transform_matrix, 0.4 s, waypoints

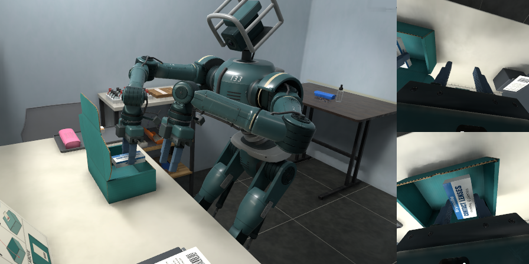R 534 31 905, 13 -1 -99, 0 100 -1, 48. L 486 232 962, 26 0 -97, 1 100 0, 51. Base. Camera 848 943 1374, -50 -78 -37, -85 53 3
right matrix: -0.991 0.005 0.132 0.534 0.003 1.000 -0.012 0.031 -0.132 -0.011 -0.991 0.905; gripper: 0.048
left matrix: -0.966 0.009 0.257 0.486 0.009 1.000 -0.003 0.232 -0.257 -0.001 -0.966 0.962; gripper: 0.051
base: 0.000 0.000 0.000

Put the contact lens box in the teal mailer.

right matrix: -0.991 0.004 0.134 0.545 0.003 1.000 -0.008 0.030 -0.134 -0.007 -0.991 0.845; gripper: 0.038
left matrix: -0.966 0.002 0.258 0.486 0.002 1.000 0.000 0.231 -0.258 0.001 -0.966 0.962
